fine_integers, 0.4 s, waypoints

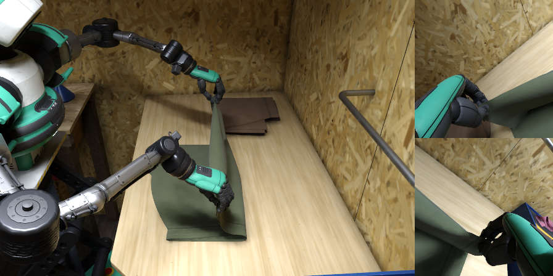R 546 -168 127, 15 -2 -99, 99 -6 15, 0, tips 16 46 121, 20 61 125, 4 59 125, -12 54 122, -27 57 109. L 560 248 217, 17 -1 -98, -98 6 -17, 0, tips 15 -46 121, 17 -60 126, 4 -57 125, -12 -52 122, -28 -55 109. Base. Camera 505 -848 773, 2 84 -54, 100 -4 -2
54594,-16825,12688,22084,20688,1448,0,1625,4620,12092,2017,6099,12530,356,5943,12469,-1217,5419,12187,-2745,5689,10938,55994,24823,21743,-20672,21934,-1899,0,1456,-4603,12099,1656,-6022,12583,433,-5699,12458,-1214,-5231,12159,-2800,-5485,10883,0,0,0

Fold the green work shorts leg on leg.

53066,-16816,12099,22100,20527,1487,0,1876,6814,10844,1978,4107,11732,456,5114,12127,-1218,5413,12188,-2738,5685,10939,52504,25030,20522,-20379,21607,-2499,0,1901,-7012,10781,1948,-3804,11690,444,-4967,12130,-1215,-5226,12161,-2793,-5482,10884,2,-1,0
